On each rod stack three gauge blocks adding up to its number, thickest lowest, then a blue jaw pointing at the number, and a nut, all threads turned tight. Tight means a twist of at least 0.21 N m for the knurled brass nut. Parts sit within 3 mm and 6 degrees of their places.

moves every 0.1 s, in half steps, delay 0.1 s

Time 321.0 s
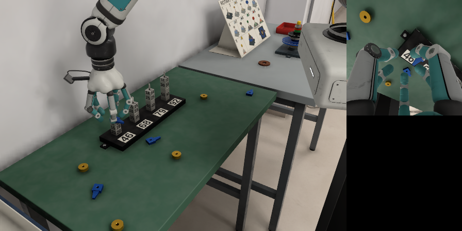C532 R450619443499600500575501566046t500469646i529491646m518525646r482525646l471490646e521488430

R483536383500490500500
R486542386500490500500
R485544386500490500500
R486548390500492500500
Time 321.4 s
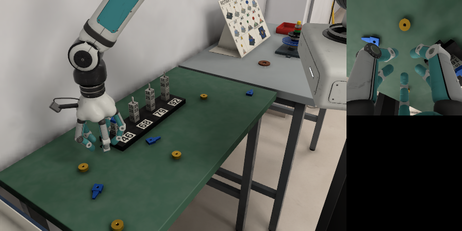C532 R448626418500600500571500571046t500469646i529491646m518525646r482525646l470491646e517493417

R486552403498494501500
R490550436
R492542467
R493526488
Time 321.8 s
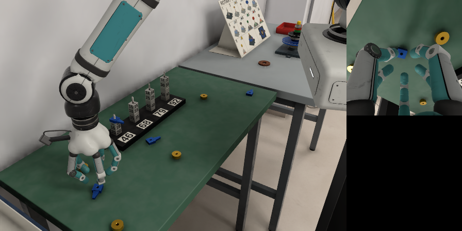C532 R447636401500600500568500573046t500469646i529491646m518525646r482525646l470491646e514502407

hold
R496504499500500500500
hold
hold
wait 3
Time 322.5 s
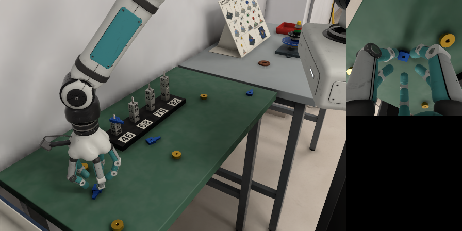C532 R447638400500600500568500573046t500469646i529491646m518525646r482525646l470491646e514504406

hold
R495516498
R495528498
R497536497
R495536498
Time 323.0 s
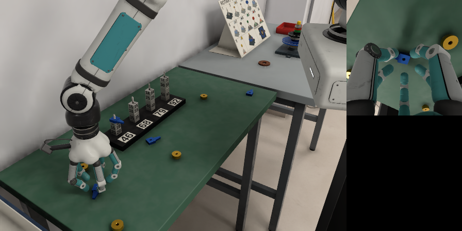C532 R447641400500600500568500573046t500469646i529491646m518525646r482525646l470491646e513506406

R496530499
R496520499
R497512499
hold
